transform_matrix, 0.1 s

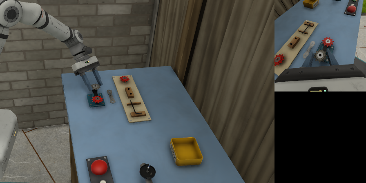R 505 246 59, 46 -53 -71, -76 -65 0, 46. Camera 529 -864 910, 12 78 -61, 99 -6 11
matrix: 0.463 -0.757 0.462 0.505 -0.536 -0.654 -0.533 0.246 0.706 -0.001 -0.709 0.059; gripper: 0.046

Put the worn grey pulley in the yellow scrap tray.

matrix: 0.478 -0.744 0.466 0.524 -0.532 -0.668 -0.521 0.228 0.699 0.001 -0.716 0.063; gripper: 0.036
